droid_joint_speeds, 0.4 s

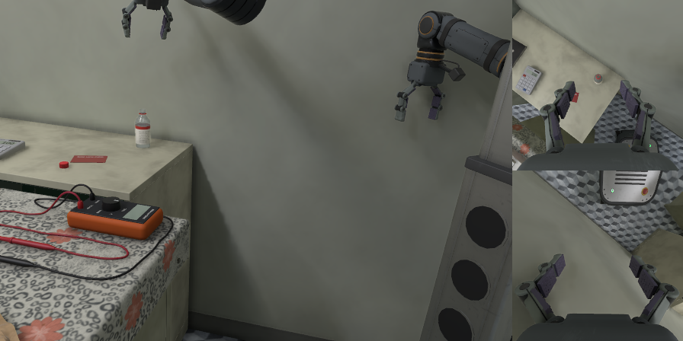R joints -19 0 125 0 -106 0, 323 -216 890, 0 0 -100, 0 100 0, 106. L joints 35 25 75 27 -74 -8, 694 388 1047, 59 -2 -80, -2 -100 0, 78. Torso joints 827. Camera -417 629 1102, 83 -44 -35, -44 -89 8

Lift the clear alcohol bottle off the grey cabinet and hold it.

[0.00, 0.00, 0.00, 0.00, 0.00, 0.00, 0.00, 0.02, -0.01, -0.03, 0.00, 0.02, -0.01, 0.26, 0.000]
